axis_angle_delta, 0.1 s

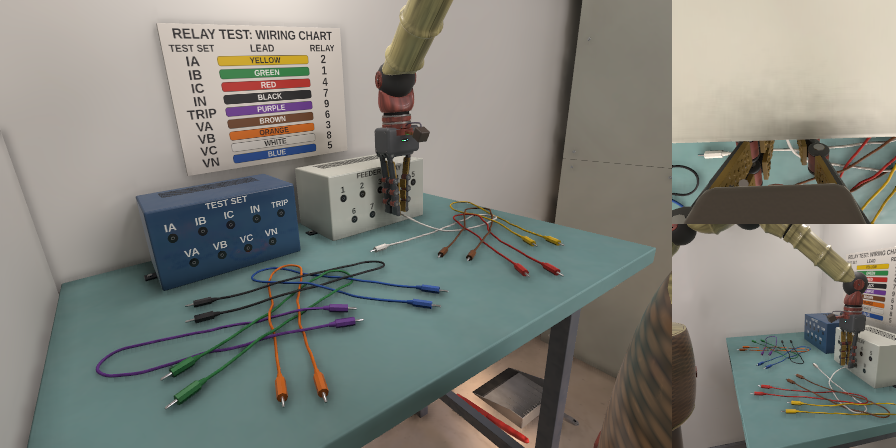R 725 -279 60, -1 0 -100, -10 -100 0, 22. Base. Camera 138 338 309, 76 -56 -32, -61 -79 -7

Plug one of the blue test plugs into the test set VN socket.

position: -3.1 1.6 3.0; rotation: 0.01 0.02 -1.00 5.8; gripper: 4.2
